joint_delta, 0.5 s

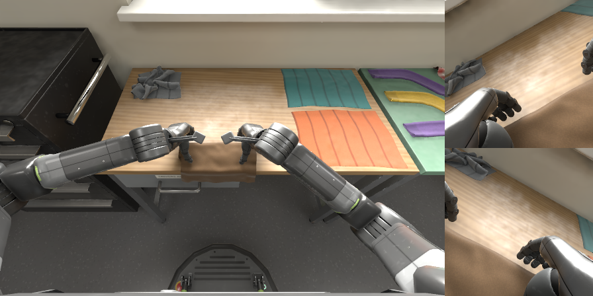R joints 33 26 -47 117 15 -84 59, 457 -61 807, 4 21 -98, 100 0 4, 76, tips 15 1 125, 21 92 126, 4 92 125, -12 93 122, -28 94 107. L joints 56 44 -75 119 26 -70 80, 460 102 807, 4 -20 -98, -100 0 -4, 72, tips 15 -3 125, 21 -90 125, 4 -91 125, -13 -90 122, -27 -89 109. Torso joints 260. Base. Head 0 52. Camera 100 1 1337, 56 0 -83, 0 -100 0

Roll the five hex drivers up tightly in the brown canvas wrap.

R490501496491491516501499t500500500i500500500m500500500r500500500l500500500 L488499496491486512502499t500499500i500500500m500500500r500499500l499496498 B500500500 E499500
